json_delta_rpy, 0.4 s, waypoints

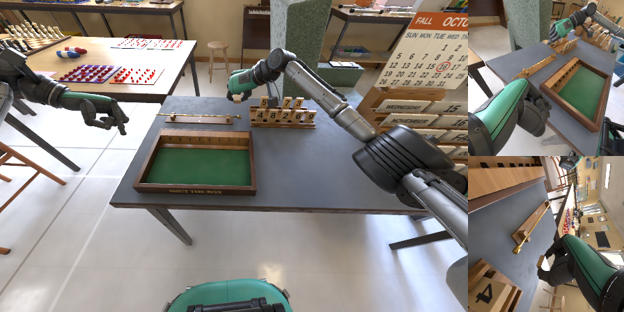R 763 -74 64, 57 -2 -82, 6 100 1, 13, tips 15 28 124, 15 66 126, 7 45 63, -10 42 57, -21 41 52. L 573 272 85, -53 -48 -70, -75 65 13, 0, tips 21 -44 81, 18 -48 125, 6 -43 74, -10 -40 66, -22 -39 60. Base. Head -5 33. Camera 219 -8 388, 63 -7 -77, -8 -100 3

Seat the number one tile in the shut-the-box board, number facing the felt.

{"right": {"position": {"x": -44.7, "y": 23.4, "z": 30.9}, "rotation": {"roll": 3.4, "pitch": 16.9, "yaw": -2.3}, "grip": 0.00, "thumb": {"thumb_x": 0.8, "thumb_y": 7.9, "thumb_z": -1.7}, "index": {"index_x": 1.1, "index_y": -8.2, "index_z": -1.9}, "middle": {"middle_x": 0.0, "middle_y": -0.3, "middle_z": 1.1}, "ring": {"ring_x": -0.2, "ring_y": 0.4, "ring_z": 1.0}, "little": {"little_x": -0.1, "little_y": 0.2, "little_z": 1.0}}, "left": {"position": {"x": 0.2, "y": 0.1, "z": -0.6}, "thumb": {"thumb_x": 0.4, "thumb_y": -0.3, "thumb_z": 0.1}, "index": {"index_x": -0.4, "index_y": 0.0, "index_z": -0.5}, "middle": {"middle_x": 0.0, "middle_y": 0.0, "middle_z": -0.1}, "ring": {"ring_x": 0.0, "ring_y": 0.0, "ring_z": -0.1}, "little": {"little_x": 0.0, "little_y": 0.0, "little_z": -0.1}}, "base": {"forward": 0.0, "left": 0.1, "turn_left": 0.0}}
